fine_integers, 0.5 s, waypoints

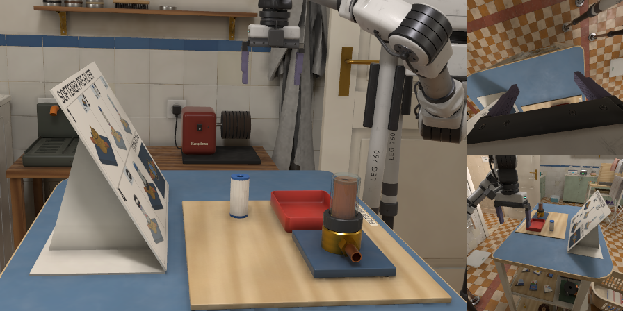R 400 -383 223, 0 -1 -100, -43 90 -1, 110. Base. Camera 1667 -10 371, -91 -33 -24, -35 94 3
39967,-38339,22338,6955,-30583,125,11000,0,0,0

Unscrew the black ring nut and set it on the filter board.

39960,-38375,22320,6954,-30580,120,11000,2544,4761,-896
